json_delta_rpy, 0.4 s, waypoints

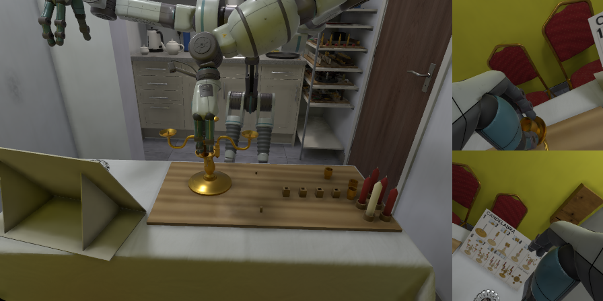R 604 -509 487, 0 0 -100, 100 0 0, 119, tips 21 -14 152, 30 130 154, 6 130 155. L 756 -67 237, -4 1 -100, -96 -28 3, 21, tips 22 -36 153, 34 -76 155, 9 -77 154. Base. Camera 1419 96 565, -88 -14 -46, -16 99 1

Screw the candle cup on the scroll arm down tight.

{"right": {"position": {"x": -0.1, "y": -0.7, "z": -0.8}, "rotation": {"roll": 0.0, "pitch": 0.1, "yaw": 0.0}, "index": {"index_x": 0.0, "index_y": -0.1, "index_z": 0.0}, "middle": {"middle_x": 0.0, "middle_y": -0.1, "middle_z": 0.0}}, "left": {"position": {"x": -1.0, "y": 0.2, "z": -0.7}, "rotation": {"roll": -1.4, "pitch": 0.0, "yaw": -26.9}, "grip": 0.02, "thumb": {"thumb_x": 2.4, "thumb_y": -27.7, "thumb_z": -9.3}, "index": {"index_x": -2.1, "index_y": 12.8, "index_z": -5.5}, "middle": {"middle_x": -1.1, "middle_y": 14.5, "middle_z": -6.1}}, "base": {"forward": 0.0, "left": -0.2, "turn_left": 0.0}}
